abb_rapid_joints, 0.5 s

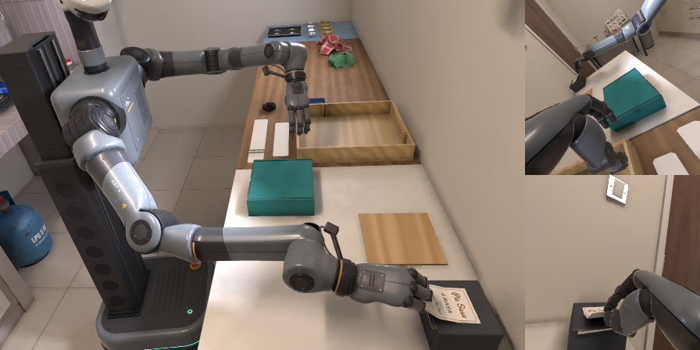R joints 29 47 4 60 40 -21 32, 744 -615 115, 73 12 -67, 60 -59 54, 0, tips 17 38 122, 24 49 124, 6 44 69, -13 40 62. L joints 65 45 -46 92 99 -75 -33, 590 33 131, -2 -1 -100, -4 100 -1, 55, tips 17 -11 124, 27 -82 125, 6 -83 124, -16 -83 121. Torso joints 558. Base. Camera 477 -1053 712, 0 82 -57, 100 -5 -8
T_ROB_R: MoveAbsJ [29.0,47.1,3.6,60.4,39.6,-20.9,31.7], vmax, fine, tool0;
T_ROB_R: g_MoveTo 0.0;
T_ROB_R: Set_thumb [16.9,37.5,122.2];
T_ROB_R: Set_index [23.7,48.9,123.6];
T_ROB_R: Set_middle [5.6,43.8,69.5];
T_ROB_R: Set_ring [-13.2,40.2,61.6];
T_ROB_L: MoveAbsJ [65.0,45.4,-46.4,92.4,99.1,-75.4,-33.2], vmax, fine, tool0;
T_ROB_L: g_MoveTo 54.8;
T_ROB_L: Set_thumb [16.7,-11.3,123.7];
T_ROB_L: Set_index [26.8,-82.4,124.6];
T_ROB_L: Set_middle [5.6,-82.7,124.3];
T_ROB_L: Set_ring [-15.8,-82.6,121.1];
Set_torso [557.6];
Set_base [0.0,0.0,0.0];

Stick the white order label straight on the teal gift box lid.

T_ROB_R: MoveAbsJ [20.7,41.6,10.5,82.2,23.0,-33.9,44.3], vmax, fine, tool0;
T_ROB_R: g_MoveTo 0.5;
T_ROB_R: Set_thumb [17.2,40.4,121.9];
T_ROB_R: Set_index [23.7,47.0,122.6];
T_ROB_R: Set_middle [5.6,43.8,66.1];
T_ROB_R: Set_ring [-13.2,41.2,59.0];
T_ROB_L: MoveAbsJ [64.9,45.5,-46.4,92.5,99.1,-75.3,-33.3], vmax, fine, tool0;
T_ROB_L: g_MoveTo 54.7;
T_ROB_L: Set_thumb [16.5,-11.6,123.7];
T_ROB_L: Set_index [26.8,-82.8,124.3];
T_ROB_L: Set_middle [5.6,-83.0,124.4];
T_ROB_L: Set_ring [-15.7,-82.3,121.1];
Set_base [-0.1,0.0,-0.1];
